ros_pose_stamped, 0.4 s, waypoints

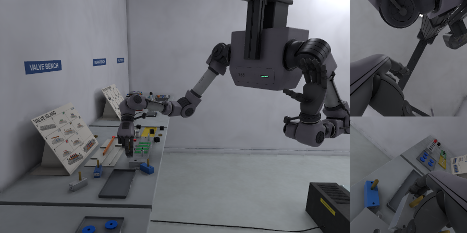R 531 -338 99, 0 0 -100, 54 84 0, 64, tips 15 8 124, 24 87 125, 5 87 125, -12 42 56, -28 39 51. L 244 277 483, 76 -18 62, 61 -13 -78, 96, tips 15 12 123, 26 -105 124, 5 -106 125, -16 -106 122, -40 -102 103. Base. Camera 1039 684 545, -59 -77 -24, -80 60 1
right_pose: {position: {x: 0.5309, y: -0.3381, z: 0.0985}, orientation: {x: -0.282, y: -0.960, z: 0.001, w: 0.002}}
right_gripper: {position: 0.0642}
right_thumb: {thumb_x: 0.0152, thumb_y: 0.0079, thumb_z: 0.1243}
right_index: {index_x: 0.0242, index_y: 0.0871, index_z: 0.1253}
right_middle: {middle_x: 0.0050, middle_y: 0.0871, middle_z: 0.1251}
right_ring: {ring_x: -0.0117, ring_y: 0.0418, ring_z: 0.0558}
right_little: {little_x: -0.0275, little_y: 0.0393, little_z: 0.0513}
left_pose: {position: {x: 0.2443, y: 0.2772, z: 0.4831}, orientation: {x: -0.270, y: 0.342, z: -0.703, w: 0.563}}
left_gripper: {position: 0.0960}
left_thumb: {thumb_x: 0.0150, thumb_y: 0.0120, thumb_z: 0.1231}
left_index: {index_x: 0.0259, index_y: -0.1055, index_z: 0.1244}
left_middle: {middle_x: 0.0050, middle_y: -0.1062, middle_z: 0.1253}
left_ring: {ring_x: -0.0161, ring_y: -0.1063, ring_z: 0.1217}
left_little: {little_x: -0.0397, little_y: -0.1021, little_z: 0.1032}
base: {forward: 0.0000, left: 0.0000, turn_left: 0.000}

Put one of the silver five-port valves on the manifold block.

right_pose: {position: {x: 0.5072, y: -0.4685, z: 0.0983}, orientation: {x: -0.483, y: -0.876, z: 0.002, w: 0.001}}
right_gripper: {position: 0.0495}
right_thumb: {thumb_x: 0.0176, thumb_y: 0.0355, thumb_z: 0.1203}
right_index: {index_x: 0.0232, index_y: 0.0736, index_z: 0.1245}
right_middle: {middle_x: 0.0050, middle_y: 0.0736, middle_z: 0.1231}
right_ring: {ring_x: -0.0115, ring_y: 0.0418, ring_z: 0.0558}
right_little: {little_x: -0.0273, little_y: 0.0393, little_z: 0.0513}
left_pose: {position: {x: 0.2444, y: 0.2774, z: 0.4832}, orientation: {x: -0.270, y: 0.340, z: -0.703, w: 0.563}}
left_thumb: {thumb_x: 0.0150, thumb_y: 0.0119, thumb_z: 0.1231}
left_index: {index_x: 0.0259, index_y: -0.1054, index_z: 0.1244}
base: {forward: -0.0002, left: -0.0001, turn_left: 0.000}
